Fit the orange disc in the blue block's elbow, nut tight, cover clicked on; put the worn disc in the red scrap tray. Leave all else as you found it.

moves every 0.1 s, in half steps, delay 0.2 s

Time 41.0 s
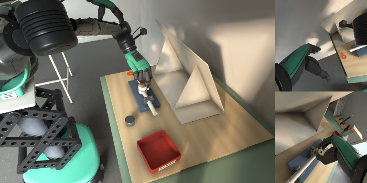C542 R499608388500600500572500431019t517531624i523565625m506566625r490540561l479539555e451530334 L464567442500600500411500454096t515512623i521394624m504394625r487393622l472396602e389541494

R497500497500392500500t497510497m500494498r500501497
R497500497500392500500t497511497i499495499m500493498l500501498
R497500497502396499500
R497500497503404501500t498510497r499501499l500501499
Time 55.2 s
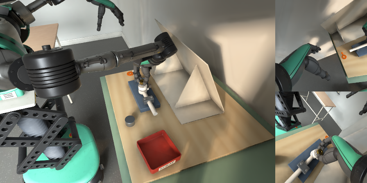C542 R499607387500600499437501578018t515532624i524563625m507566626r490543556l478542551e452548320 L464567442500600500411500454096t515512623i521394624m504394625r487393622l472396602e389541494

R500500500500500500500
hold
hold
hold
R502496499501502502500t500511497i499496499m499492497
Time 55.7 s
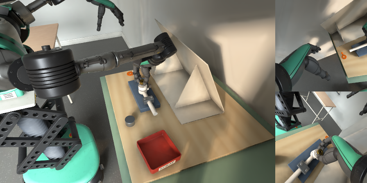C542 R499607387500600500437501578018t514532624i524562625m507566625r490543556l478542551e452548320 L464567442500600500411500454096t515512623i521394624m504394625r487393622l472396602e389541494

R504494499501504502500t500504499i500498500m500497499
R504494499502506499500t500499500i500501500m501500500
R504496499502508499500m500501500
R502498499500522500500t500498500i499501499m500501499
R500500500500542500500t500497500i499501499m500501499
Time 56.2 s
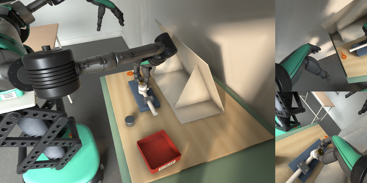C542 R499607387500600500439500579020t515531624i524564626m507568626r490543556l478542551e452548320 L464567442500600500411500454096t515512623i521394624m504394625r487393622l472396602e389541494

R498500501500570500500t500494500i500504499m500503499
R496500501500592500500i500504500r500500503l500499501
R494498502500598500500t500496500i499504500m499501500r500500504l501498505
R494498502500594500500i499502500m499499500r500499504l500499504
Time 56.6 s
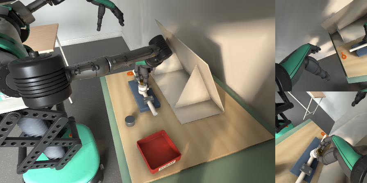C542 R499607386500600500466500594026t514528624i524567625m507570625r490543556l478542551e448548312 L464567442500600500411500454096t515512623i521394624m504394625r487393622l472396602e389541494

R495498504500590500500r500497505l501499506
R498498505500586500500m500499500r500498505
R497498503500582500500t501499501i500499501r500498503l501499504
R497500503499582498500r500500502
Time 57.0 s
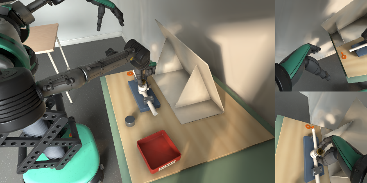C542 R499607387499600500534501594032t514524624i523571625m506571625r490541562l478540556e439548300 L464567442500600500411500454096t515512623i521394624m504394625r487393622l472396602e389541494

R499500503499582498500l500500501
R501500502498586501500r500500501e514464527
R501500502498594501500
R501500502497602499500
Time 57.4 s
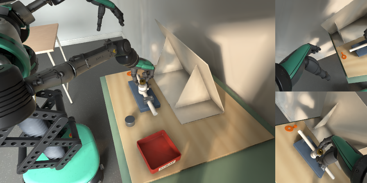C542 R498607387500600501582500558032t515523625i523570626m506570625r490540565l479539559e437544300 L464567442500600500411500454096t515512623i521394624m504394625r487393622l472396602e389541494

R501498502497606499500
R503498501496608501500e541454602
R503500501496608501500
R501500504496606501500e539494601
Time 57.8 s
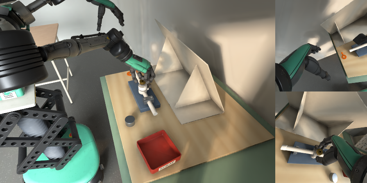C542 R499607388500600501598501479032t515523625i523570626m506570625r490540566l479539560e445531318 L464567442500600500411500454096t515512623i521394624m504394625r487393622l472396602e389541494

R501502504496606501500e537516591
R501502502499596503500
R501500502499576503500
R499500503498550501500
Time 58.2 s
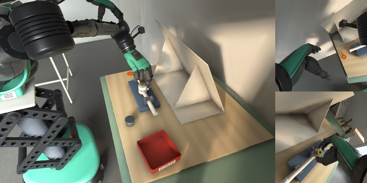C542 R499607388500600501562501422032t515523625i523570626m506570625r490540566l479539560e451531333 L464567442500600500411500454096t515512623i521394624m504394625r487393622l472396602e389541494

R498500501498522501500
hold
hold
Rt500503500i500497500m500498500
